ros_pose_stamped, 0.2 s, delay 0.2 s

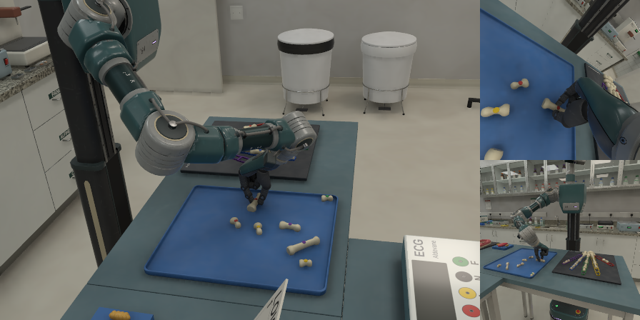R 399 -114 20, 0 0 -100, -97 25 0, 1, tips 15 34 124, 16 57 126, 6 44 70, -10 40 62, -21 39 56. Base. Camera 651 -1130 687, -24 85 -47, 97 24 -6
pose: {position: {x: 0.3987, y: -0.1142, z: 0.0202}, orientation: {x: 0.611, y: -0.792, z: -0.001, w: 0.001}}
gripper: {position: 0.0012}
thumb: {thumb_x: 0.0149, thumb_y: 0.0345, thumb_z: 0.1242}
index: {index_x: 0.0163, index_y: 0.0573, index_z: 0.1256}
middle: {middle_x: 0.0060, middle_y: 0.0441, middle_z: 0.0699}
ring: {ring_x: -0.0099, ring_y: 0.0399, ring_z: 0.0619}
little: {little_x: -0.0209, little_y: 0.0395, little_z: 0.0560}
base: {forward: 0.0000, left: 0.0000, turn_left: 0.000}

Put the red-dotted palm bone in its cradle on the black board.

pose: {position: {x: 0.3989, y: -0.1138, z: 0.0288}, orientation: {x: 0.611, y: -0.792, z: -0.001, w: 0.001}}
gripper: {position: 0.0000}
thumb: {thumb_x: 0.0159, thumb_y: 0.0452, thumb_z: 0.1214}
index: {index_x: 0.0179, index_y: 0.0465, index_z: 0.1218}
middle: {middle_x: 0.0060, middle_y: 0.0442, middle_z: 0.0651}
ring: {ring_x: -0.0098, ring_y: 0.0407, ring_z: 0.0572}
little: {little_x: -0.0212, little_y: 0.0405, little_z: 0.0526}
base: {forward: 0.0001, left: 0.0000, turn_left: 0.000}
